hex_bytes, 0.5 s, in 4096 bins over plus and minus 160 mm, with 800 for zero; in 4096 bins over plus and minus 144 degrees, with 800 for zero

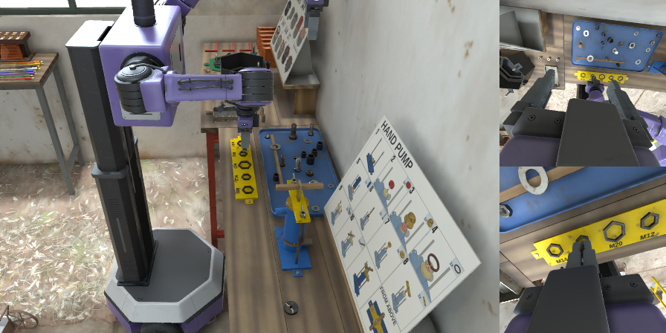R 3 873 1245, 1 100 -2, -5 -2 -100, 8. L 205 496 1349, 0 100 0, 0 0 -100, 94. Base. Camera 931, 1 62 79, 100 -2 0

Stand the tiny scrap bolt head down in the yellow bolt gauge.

7F77FC808805800804FFF800800800800800800000800800800
